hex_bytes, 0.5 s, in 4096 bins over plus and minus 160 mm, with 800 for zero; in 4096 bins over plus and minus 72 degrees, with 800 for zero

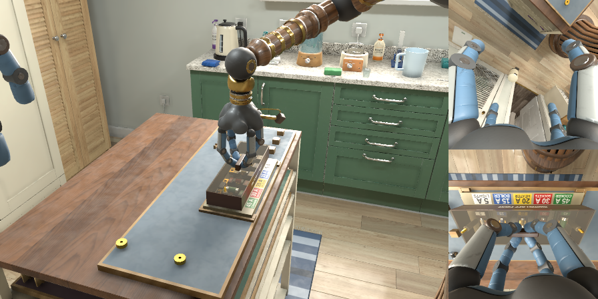R 38 561 1002, 0 100 0, -90 0 -44, 18, tips 0 -19 177, 18 -1 177, -1 19 177, -19 1 177. L -296 153 354, 0 100 0, 49 0 87, 195, tips 0 110 179, 110 0 179, 0 -110 179, -110 0 179. Base. Camera 664, -1 46 89, 100 2 0

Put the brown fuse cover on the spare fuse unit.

7FF803807800800800DF381374B84B8D079785B7958ED86F723869864800800800800800800000800800800800800800800800800800800800800800800
